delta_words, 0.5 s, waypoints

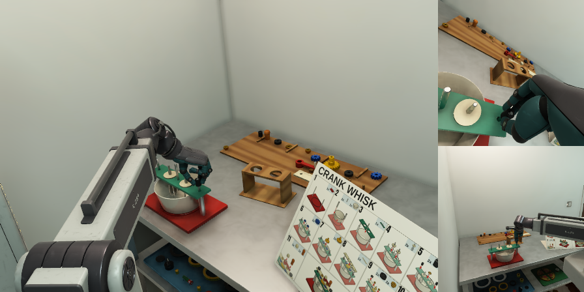R -145 697 1112, 1 100 0, 93 -1 37, 9, tips 15 34 121, 24 57 122, 6 59 122, -8 29 64, -17 31 56. Base. Camera 1701, -5 47 88, 99 11 0

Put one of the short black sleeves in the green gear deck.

R down 12 close 9t502510497i499494498m500496498r500500499l501500500 B500500500
